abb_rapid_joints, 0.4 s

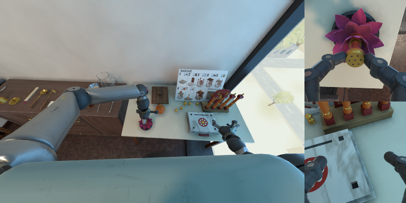R joints -41 64 -18 105 32 -25 157, 403 -530 113, 77 -28 -57, -34 -94 1, 83, tips 0 -51 145, 23 102 129, 0 50 147, -23 102 129. L joints 66 16 -96 87 -75 -23 152, 457 40 110, 0 0 -100, -99 12 0, 22, tips 0 21 144, 23 -82 143, 0 -19 147, -23 -87 141. Torso joints 923. Base. Camera 126 -5 838, 56 -2 -83, -3 -100 0
T_ROB_R: MoveAbsJ [-41.0,64.0,-18.1,104.6,31.9,-25.2,156.7], vmax, fine, tool0;
T_ROB_R: g_MoveTo 83.4;
T_ROB_R: Set_thumb [0.0,-51.3,144.8];
T_ROB_R: Set_index [23.0,102.3,129.0];
T_ROB_R: Set_middle [0.0,49.8,146.9];
T_ROB_R: Set_ring [-23.0,102.3,129.2];
T_ROB_L: MoveAbsJ [65.6,16.5,-95.9,86.8,-75.3,-23.0,151.8], vmax, fine, tool0;
T_ROB_L: g_MoveTo 21.8;
T_ROB_L: Set_thumb [0.0,20.5,144.3];
T_ROB_L: Set_index [23.0,-82.3,143.1];
T_ROB_L: Set_middle [0.0,-18.9,146.5];
T_ROB_L: Set_ring [-23.0,-86.6,141.4];
Set_torso [923.1];
Set_base [0.0,0.0,0.0];

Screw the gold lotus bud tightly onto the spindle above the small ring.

T_ROB_R: MoveAbsJ [-40.7,63.8,-18.2,104.4,31.8,-25.1,156.6], vmax, fine, tool0;
T_ROB_R: g_MoveTo 84.0;
T_ROB_R: Set_thumb [0.0,-51.4,144.8];
T_ROB_R: Set_index [23.0,101.9,129.4];
T_ROB_R: Set_middle [0.0,50.2,146.9];
T_ROB_R: Set_ring [-23.0,102.6,128.9];
T_ROB_L: MoveAbsJ [70.7,15.5,-104.2,87.6,-69.5,-18.1,106.9], vmax, fine, tool0;
T_ROB_L: g_MoveTo 7.3;
T_ROB_L: Set_thumb [0.0,0.8,136.1];
T_ROB_L: Set_index [23.0,-78.4,145.1];
T_ROB_L: Set_middle [0.0,12.7,130.9];
T_ROB_L: Set_ring [-23.0,-84.2,142.4];
Set_torso [924.0];
Set_base [0.2,0.1,0.0];
